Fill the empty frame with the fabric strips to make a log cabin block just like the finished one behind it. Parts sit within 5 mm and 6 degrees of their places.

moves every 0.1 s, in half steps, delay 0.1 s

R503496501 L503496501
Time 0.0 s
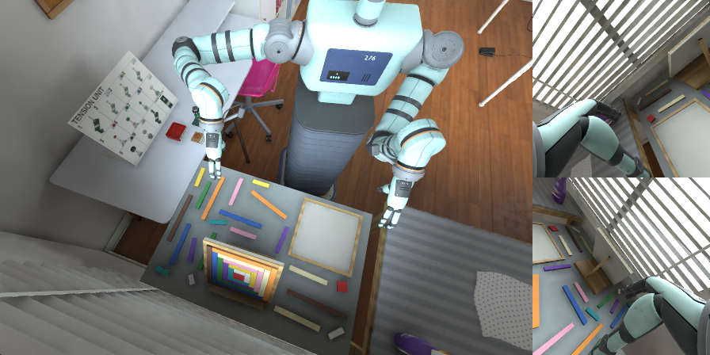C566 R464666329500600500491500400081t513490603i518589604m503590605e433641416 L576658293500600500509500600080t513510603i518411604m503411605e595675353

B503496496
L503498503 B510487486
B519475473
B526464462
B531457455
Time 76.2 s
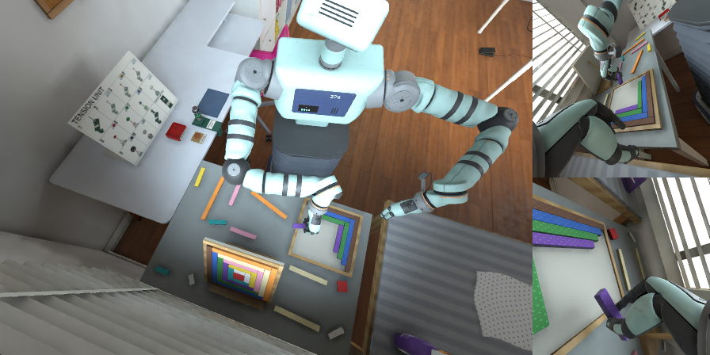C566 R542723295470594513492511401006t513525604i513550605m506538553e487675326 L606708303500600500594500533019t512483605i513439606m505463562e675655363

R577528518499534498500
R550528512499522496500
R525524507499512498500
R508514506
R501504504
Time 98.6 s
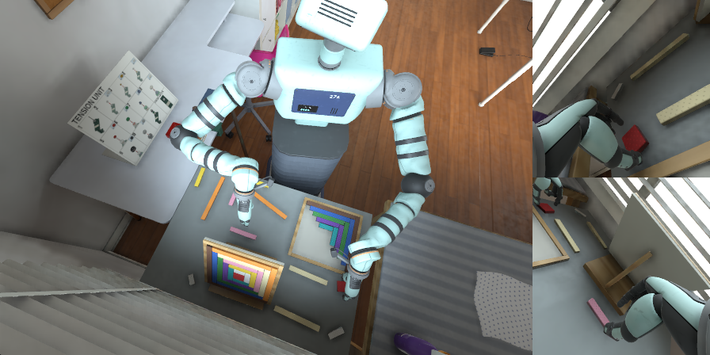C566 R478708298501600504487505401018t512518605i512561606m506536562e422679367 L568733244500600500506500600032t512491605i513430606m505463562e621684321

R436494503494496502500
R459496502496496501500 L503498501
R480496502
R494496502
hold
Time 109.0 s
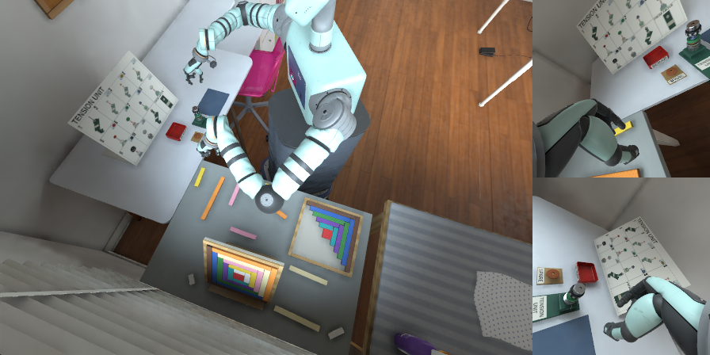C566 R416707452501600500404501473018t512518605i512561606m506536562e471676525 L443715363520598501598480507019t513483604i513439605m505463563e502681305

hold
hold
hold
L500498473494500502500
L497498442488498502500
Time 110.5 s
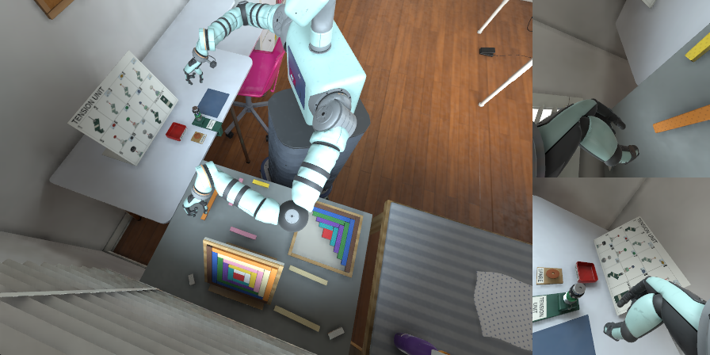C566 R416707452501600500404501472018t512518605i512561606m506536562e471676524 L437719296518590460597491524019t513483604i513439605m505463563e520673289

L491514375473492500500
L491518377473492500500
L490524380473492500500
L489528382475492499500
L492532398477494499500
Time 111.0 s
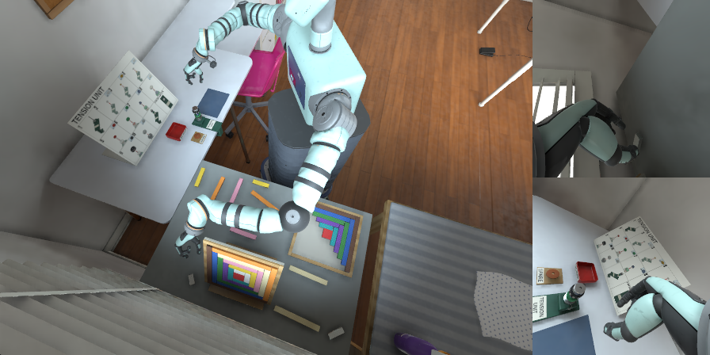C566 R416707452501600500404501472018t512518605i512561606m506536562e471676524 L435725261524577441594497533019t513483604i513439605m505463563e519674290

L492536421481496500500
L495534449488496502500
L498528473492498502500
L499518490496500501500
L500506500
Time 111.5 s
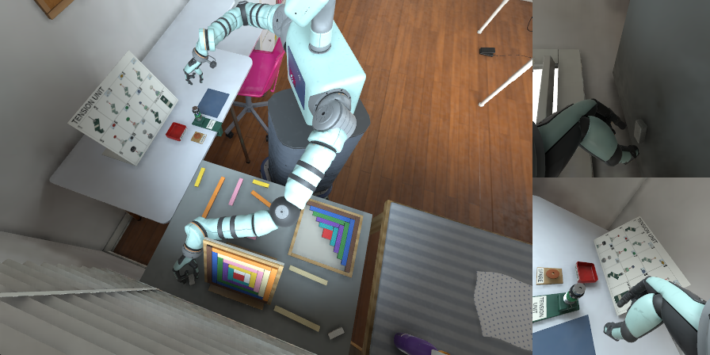C566 R416707452501600500404501472018t512518605i512561606m506536562e471676524 L433734247526571434593500536019t513483604i513439605m505464563e514678295

hold
hold
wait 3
L501496504
hold
hold
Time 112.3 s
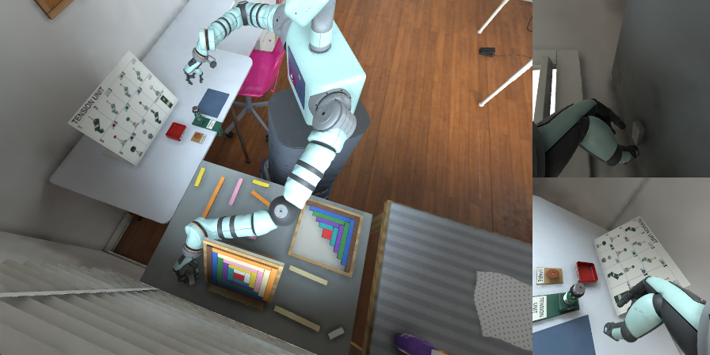C566 R416707452501600500404501472018t512518605i512561606m506536562e471676524 L433734248525571434593500536019t513483604i513439605m505464563e513678295

hold
L499510503500498500500t500495500i500504500
L497520505500494500500
L499516504i500504500
L501506502t500497500i500504500
L503500501t500497500i500504500
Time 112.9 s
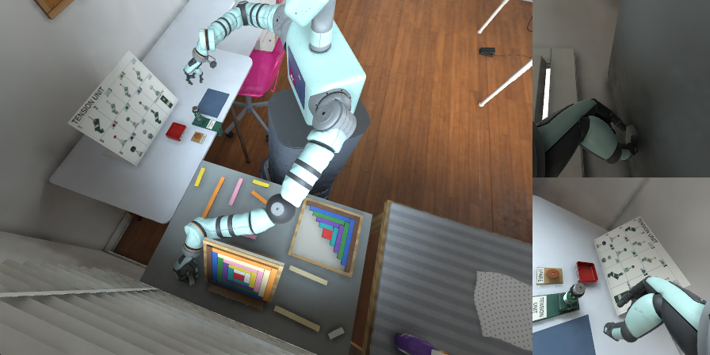C566 R416707452501600500404501472018t512518605i512561606m506536562e471676524 L432738248527571435592500539012t513478604i513443605m505464563e511680298

Lt500497500i500504500
Lt500497500i500505500
L503490501t500497500i500505500
L502472506t500501500i500501500
L502450514t500496499i500504498m500500499e507478483
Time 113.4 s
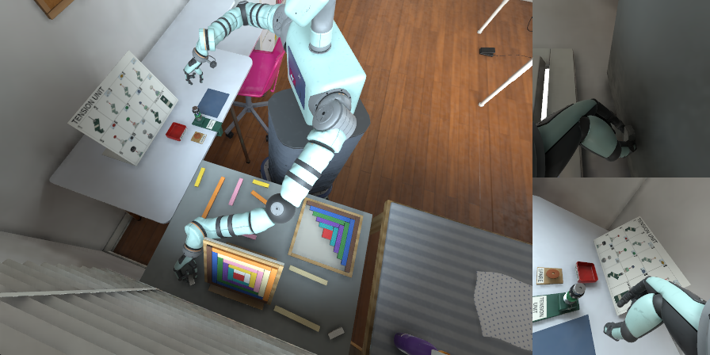C566 R416707452501600500404501472018t512518605i512561606m506536562e471676524 L432737248527571435592500538007t513476604i513448606m505464563e512679297

L503430529t500492498i501508497m500500497
L502418546t500489497i501509497
L502414562t501490497m500500497
L502416575499500498500t501489497i501509497m500500497
L501420579t501490497
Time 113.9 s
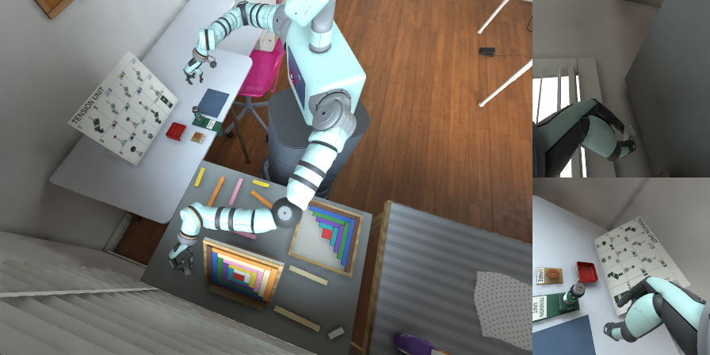C566 R416707452501600500404501472018t512518605i512561606m506536562e471676525 L432717260527571435592500538006t513474604i513449605m505463559e516673292

L502422581m500500497e484484503
L502420581
L503418579
L507412571m500500498
L511408557501500497500
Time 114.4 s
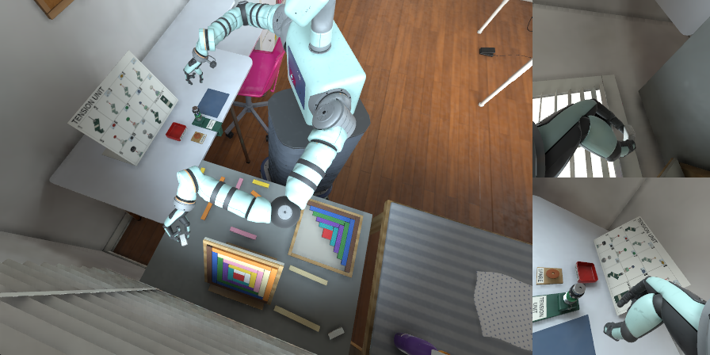C566 R416707452501600500404501472018t512518605i512561606m506536562e471676524 L433696281527571434593500538005t513474604i513449605m505463556e512669293

L513412527
L514424498m500499498e492468496
L513446481e501470491
L511466480
L507482487
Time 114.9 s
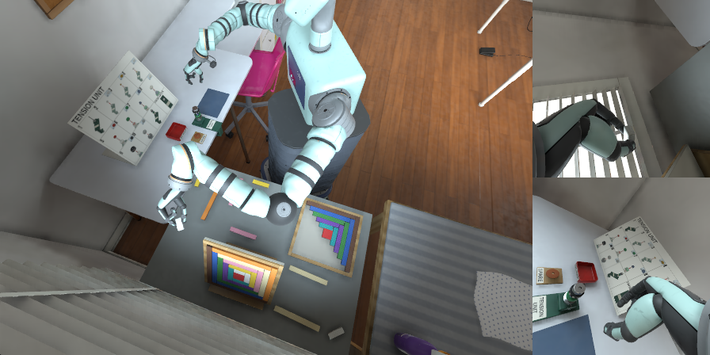C566 R416707452501600500404501472018t512518605i512561606m506536562e471676524 L436677284527571435593499538006t513474604i513449605m505462553e511663291

hold
hold
L503498501
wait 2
L504498499
hold
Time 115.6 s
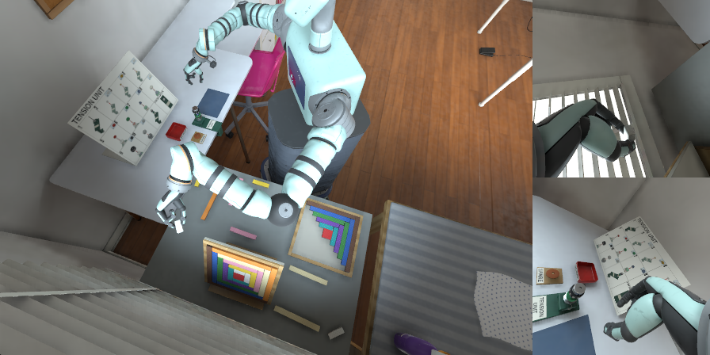C566 R416707452501600500404501472018t512518605i512561606m506536562e471676525 L436676283528571435593499538006t513474604i513449605m505462553e511662291

hold
hold
B500500502
B501500510
B502500522
B504499533
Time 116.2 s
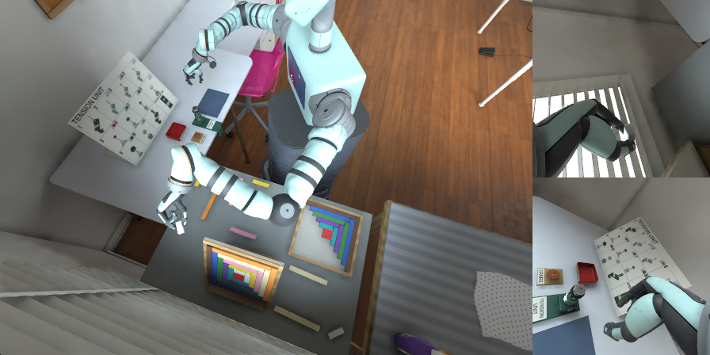C566 R416707449501600500404501470018t512518605i512561606m506536562e467676522 L439676280529571435592499540006t513474604i513449605m505462553e515662290

B505499543
B506499553
B506499561
B507499568
B507499573
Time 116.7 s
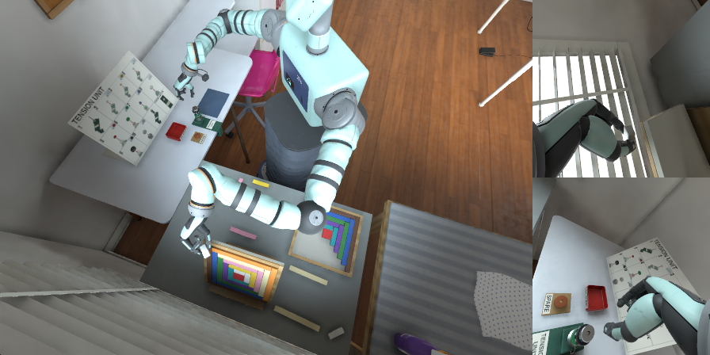C566 R409707422501600501412501453018t512518605i512561606m506536562e444676502 L464676261541571442582499557006t513474604i513449605m505462553e539662285

B508499576
B508499577
B508499577
B508499576
B508499572
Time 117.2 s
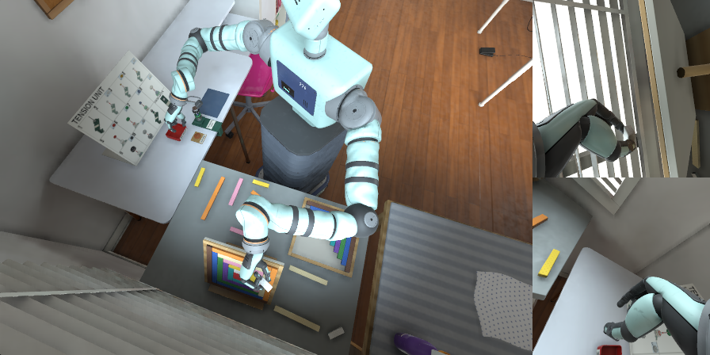C566 R409707381500600501429501429018t512518605i512561606m506536562e420676467 L508676243556571456563499578006t513474604i513449605m505462553e573662287

B507499566
B506499559
B505499551
B504499542
B503499531
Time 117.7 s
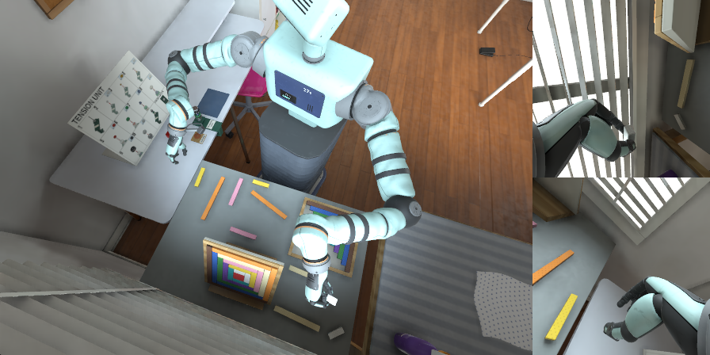C566 R417707349500600501447501415018t512518605i512561606m506536562e409676438 L546676237564571470543499590006t513474604i513449605m505462553e597662295

B502500520
hold
hold
hold
hold
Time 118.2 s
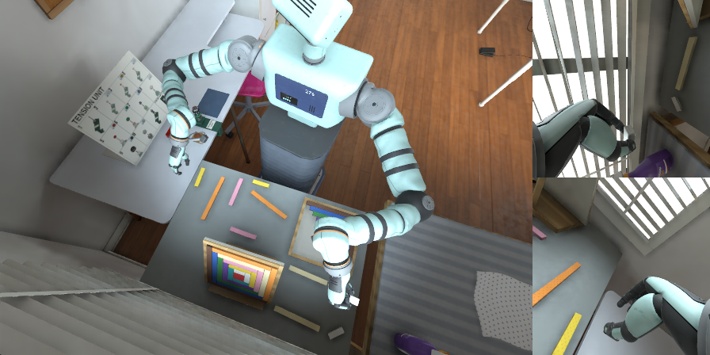C566 R420707343500600501452501413018t512518605i512561606m506536562e407676433 L554676237566571474539499592006t513474604i513449605m505462553e601662297

hold
hold
hold
L511498524502498499500
L523502547504496499500
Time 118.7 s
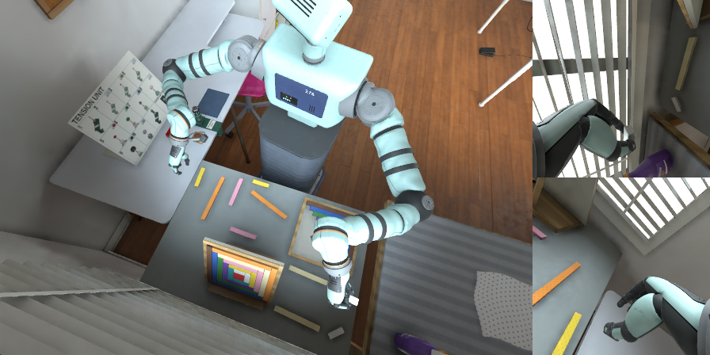C566 R420707343500600501451501413018t512518605i512561606m506536562e408676433 L554676239566571474538498592006t513474604i513449605m505462553e602663297

L529512566506496498500
L529526581508494498500e541490512
L522546585508494498500e538464509
L511562582508494498500e526454504
L500576575508494498500e506470498
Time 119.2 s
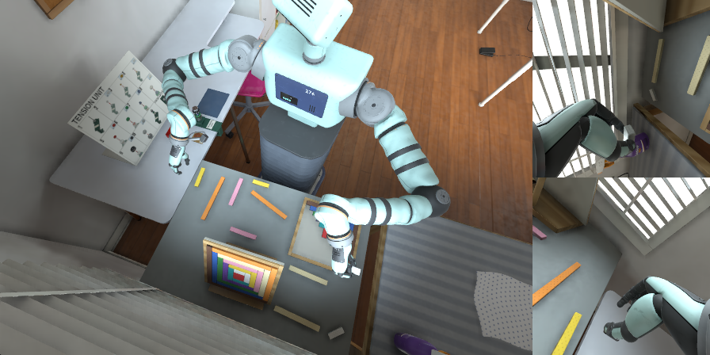C566 R420707343500600501451501413018t512518605i512561606m506536562e408676433 L560687260568570480535493593006t513474604i513449605m505462553e612657300

L494586569506494498500e487490493
L487590559506494498500e476516491
L482592551e469536493
L478596544e462538493
L476594539503498501500e461546495
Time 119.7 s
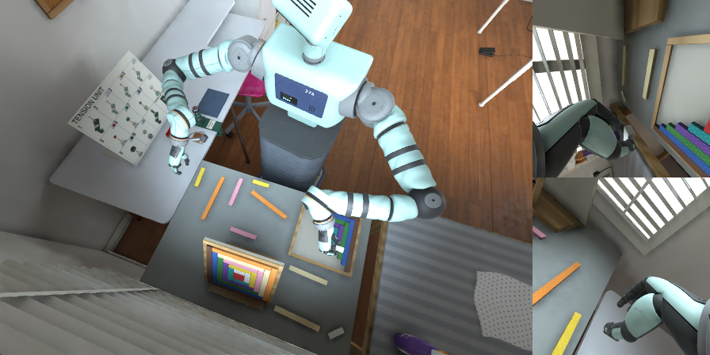C566 R420707343500600501451501413018t512518605i512561606m506536562e408676433 L556712275570570485531489594006t513474604i513449605m505462553e605661298

L480586531e467554502
L484574524
L491554513
L496534508
L499516504
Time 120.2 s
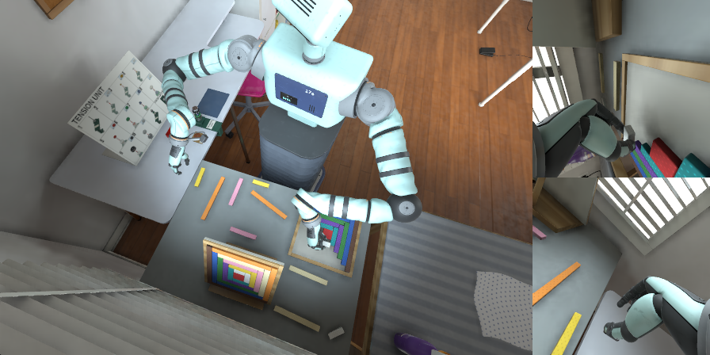C566 R420707343500600501451501413018t512518605i512561606m506536562e408676433 L552731280570570486530488595006t513474604i513449605m505462553e599673299

L501506504
hold
hold
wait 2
L503508501499500496500t501493498i501507498
L504518501498498494500t500498499i500502499
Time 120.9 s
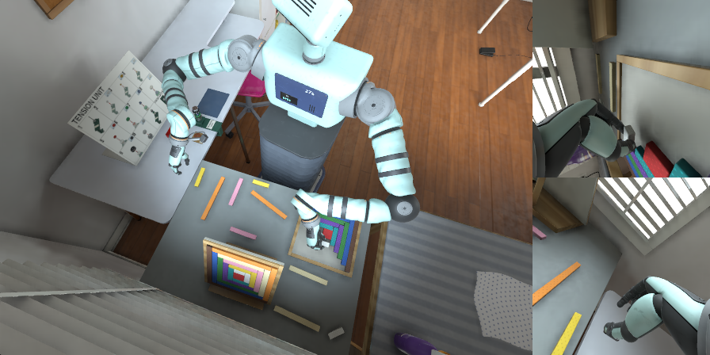C566 R420707343500600501451501413018t512518605i512561606m506536562e408676433 L552732280570570486530488595006t513474604i513449605m505462553e599674299

L506514500499498496500t500501500i500499500
L504506501501500497500t500501500i500499500
L502498499517500495500t500502500i500498500
L502492499532500490500t500502500i500498500
L505490509525500492500t500506500i500494500m500500501
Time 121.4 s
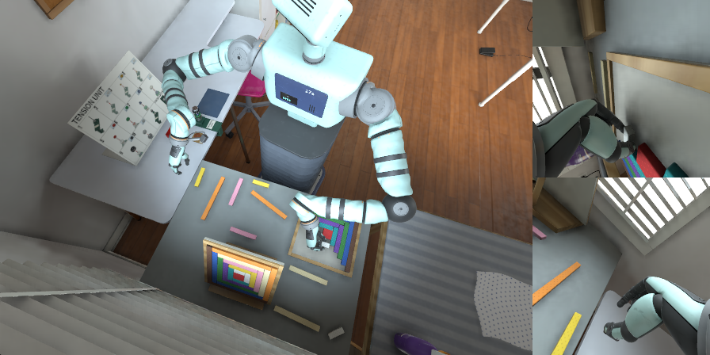C566 R420707343500600501451501413018t512518605i512561606m506536562e408676433 L553735280574567492529479593010t513477604i513446605m505462553e598674299

L508490520t500505500i500493500m500499503
L512492526m500502506
L511492522m500501506
L509492514m500501506
L504494507
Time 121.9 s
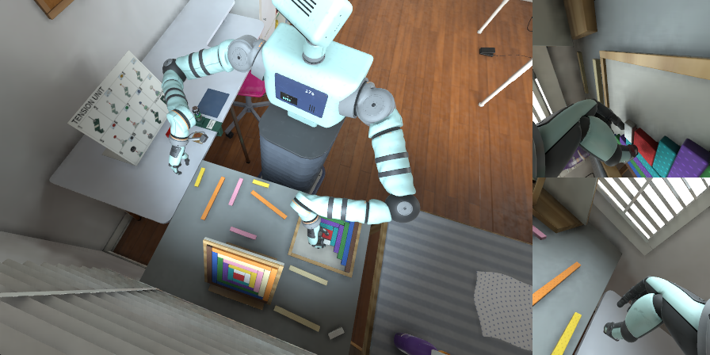C566 R420707343500600501451501413018t512518605i512561606m506536562e408676433 L555733285576565497528471592017t512482604i513439605m505463559e599672299

L499490498
L498480492
L500464485499496503500
L502450474499490509500
L506446444497480518500
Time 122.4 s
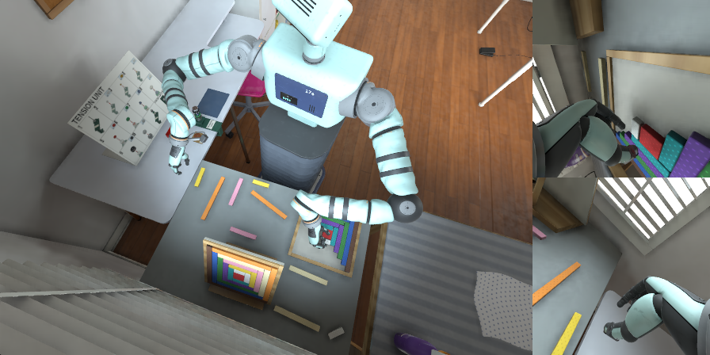C566 R420707343500600501451501413018t512518605i512561606m506536562e408676433 L555728282575567499527472592018t512482604i513439605m505463562e600667297

L509448414498470526500
L513460393494464533500
L514474383491462538500
L515486378487462540500
L513494379485462538500
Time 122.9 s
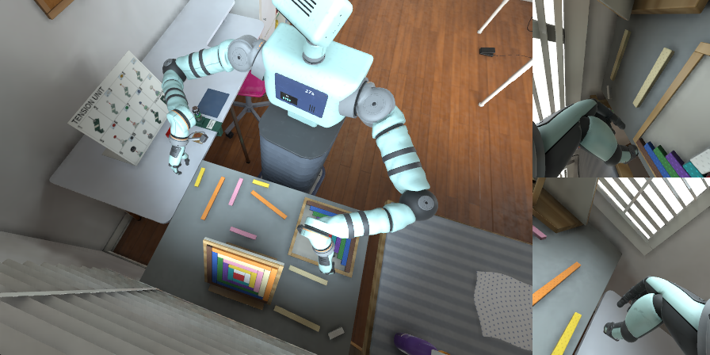C566 R420707343500600501451501413018t512518605i512561606m506536562e408676433 L557718256550585515503481598018t512482604i513439605m505463562e605664298

L513504381482464537500
L514512383480464536500
L513522385477466534500
L510532390474468531500
L509540407477474526500
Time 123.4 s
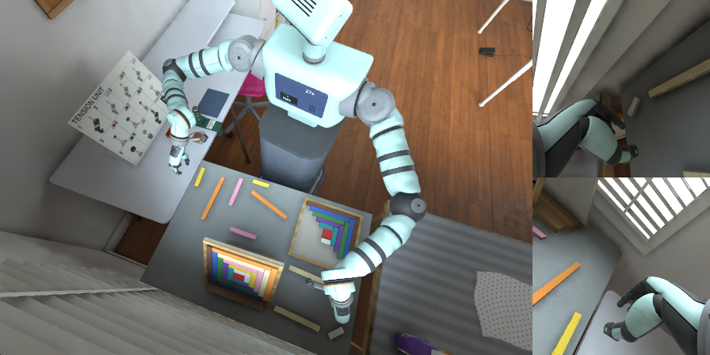C566 R420707343500600501451501413018t512518605i512561606m506536562e408676433 L559722223514598512474492596018t512482604i513439605m505463562e594668297

L508544431481480519500
L506540458486488510500
L502532480491494505500
L501518496
L501506502496500501500
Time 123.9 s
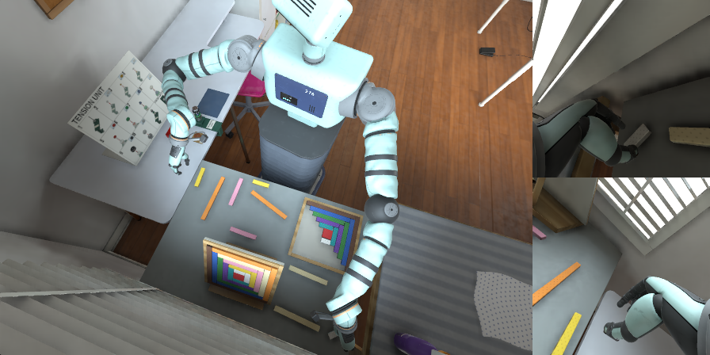C566 R420707343500600501451501413018t512518605i512561606m506536562e408676433 L559733209501600501461499592018t512482604i513439605m505463562e582672296

hold
hold
L501498504
hold
hold
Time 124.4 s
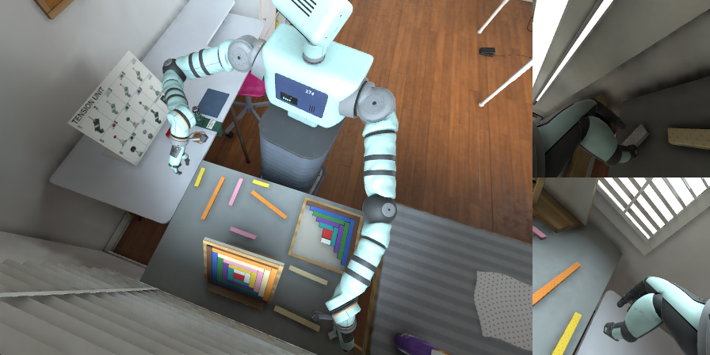C566 R420707343500600501451501413018t512518605i512561606m506536562e408676433 L559734209500600500461500592018t512482604i513439605m505463562e582672297

hold
hold
hold
L502494506
hold
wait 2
